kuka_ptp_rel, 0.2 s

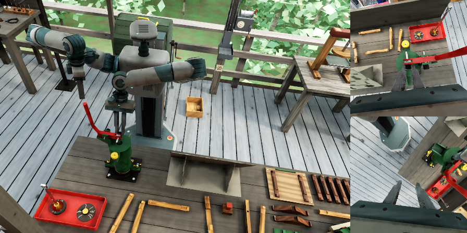R joints 140 36 -102 98 -53 105 -58, 498 -207 433, 4 -8 -100, 87 50 0, 50. L joints 131 15 -108 97 -71 76 -103, 613 12 323, 35 1 -94, 1 -100 0, 18. Torso joints 610. Base. Camera 1307 310 1206, -69 -4 -72, -14 99 8

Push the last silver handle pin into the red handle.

L: PTP_REL {A1 0.02, A2 0.12, A3 -0.01, A4 0.18, A5 -0.11, A6 -0.12, A7 0.13}
L: GRIP(41.9)
